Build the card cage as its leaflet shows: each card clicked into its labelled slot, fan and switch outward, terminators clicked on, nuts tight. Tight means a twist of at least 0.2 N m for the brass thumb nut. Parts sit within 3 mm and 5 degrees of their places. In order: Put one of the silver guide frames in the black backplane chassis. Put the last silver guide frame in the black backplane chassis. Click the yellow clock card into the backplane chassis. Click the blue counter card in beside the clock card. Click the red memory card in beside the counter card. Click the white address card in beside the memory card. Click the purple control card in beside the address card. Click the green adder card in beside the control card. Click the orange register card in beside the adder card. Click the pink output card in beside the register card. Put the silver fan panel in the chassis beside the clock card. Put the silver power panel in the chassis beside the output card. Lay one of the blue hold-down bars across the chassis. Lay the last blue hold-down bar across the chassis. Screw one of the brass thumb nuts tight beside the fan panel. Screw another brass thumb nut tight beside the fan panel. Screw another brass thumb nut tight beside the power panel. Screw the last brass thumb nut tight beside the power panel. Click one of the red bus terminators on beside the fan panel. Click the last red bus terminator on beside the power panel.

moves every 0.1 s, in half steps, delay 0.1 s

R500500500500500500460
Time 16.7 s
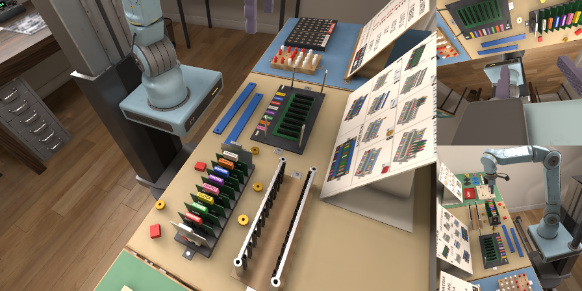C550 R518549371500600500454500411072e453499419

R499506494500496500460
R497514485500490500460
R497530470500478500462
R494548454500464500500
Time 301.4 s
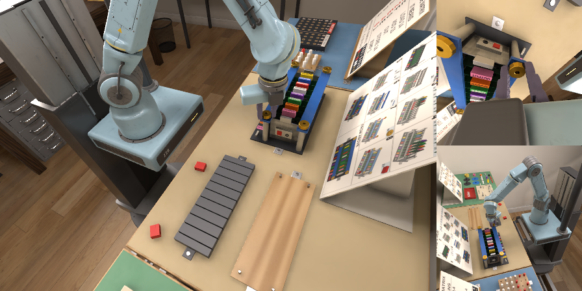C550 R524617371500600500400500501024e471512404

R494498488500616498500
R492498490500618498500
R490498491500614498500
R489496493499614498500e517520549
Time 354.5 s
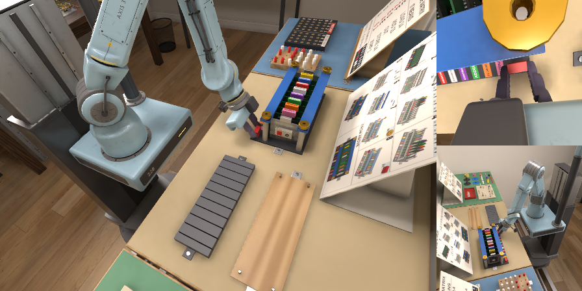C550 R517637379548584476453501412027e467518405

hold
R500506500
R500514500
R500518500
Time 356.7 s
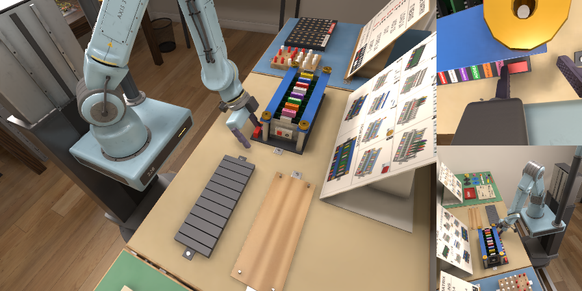C550 R517638379548584476453501412071e467518405

Re497506520
hold
R500500500e497508530
Re496510536
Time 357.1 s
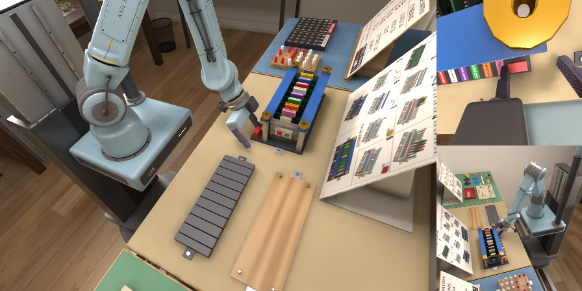C550 R517638379548584476453501412071e466519408

Re497510530
Re498508526
R500500502e498508526
R497496505e490502518
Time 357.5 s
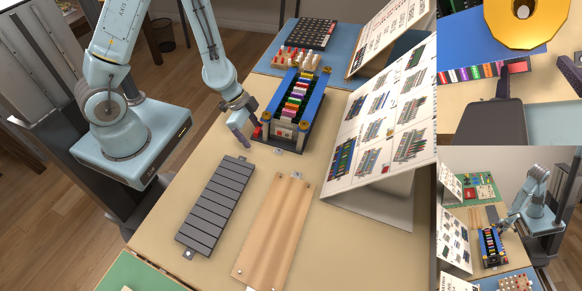C550 R517638379548584475453501412071e466521414

R494486509e481492510
R487470511e464478506
R480452514
R474434514
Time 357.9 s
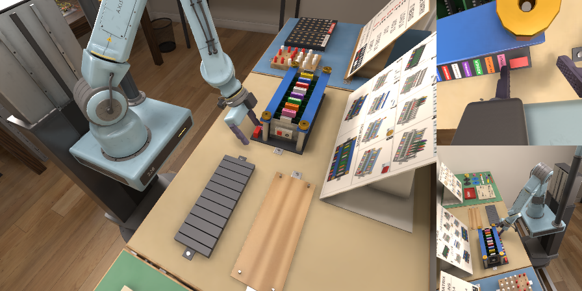C550 R515634381548584475453501412071e461519417

R470422515
R472426514
R479436511
R481440510
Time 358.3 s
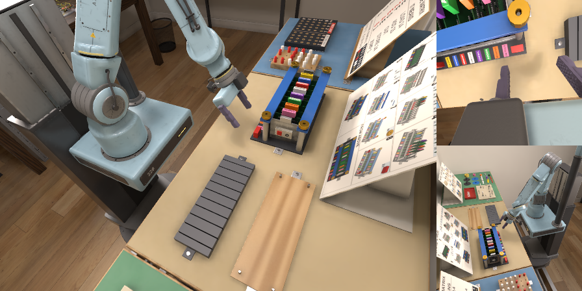C550 R509619384548584475453501412071e442509416

R483442512
R483446512e433482488
R484452508
R488462506
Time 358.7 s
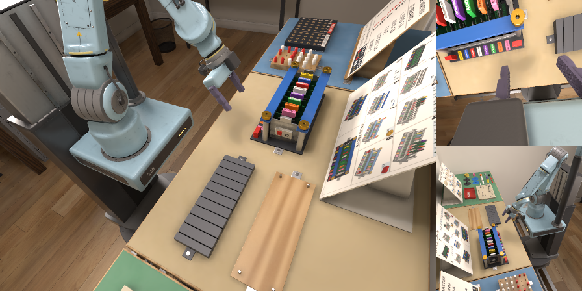C550 R504604387548584475453500412071e422503414

R493476504
R498490501
hold
hold
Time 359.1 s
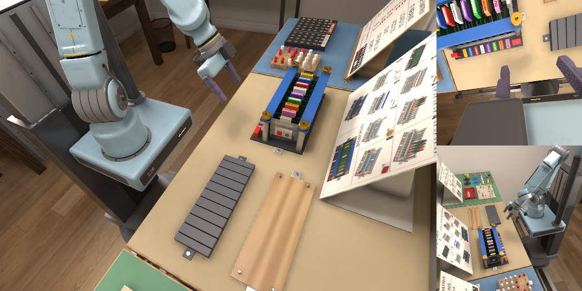C550 R503600387548584475453500412071e419502413

hold
hold
hold
hold
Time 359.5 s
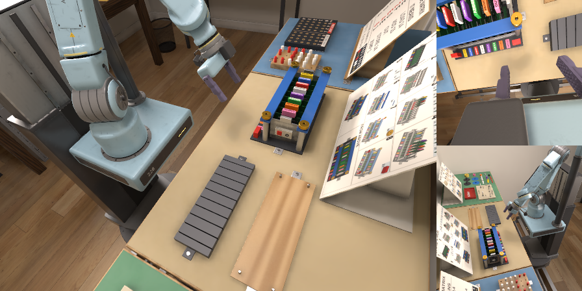C550 R503600387548584475453500412071e419502413

hold
hold
hold
hold
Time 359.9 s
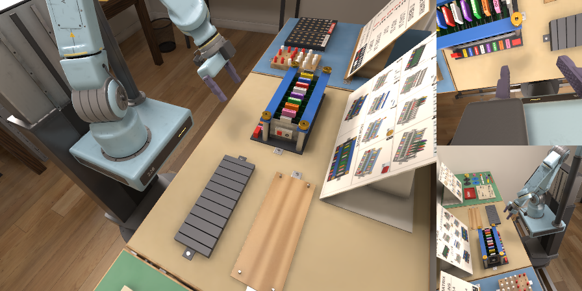C550 R503600387548584475453500412071e419502413

done
